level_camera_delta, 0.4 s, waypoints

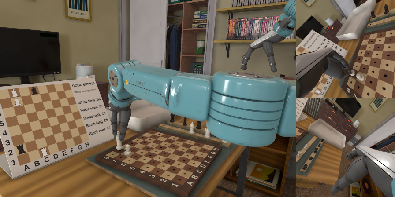R 417 49 795, 0 100 0, -53 0 85, 96, tips 15 -12 123, 21 106 124, 4 106 125. L -78 249 594, -1 100 0, 38 0 -93, 1, tips 16 -40 124, 21 -51 123, 3 -60 125. Base. Camera 325, 0 22 98, 100 -2 0

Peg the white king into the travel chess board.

L503507498500500499499t497487495i499503499m501510495 B500500500
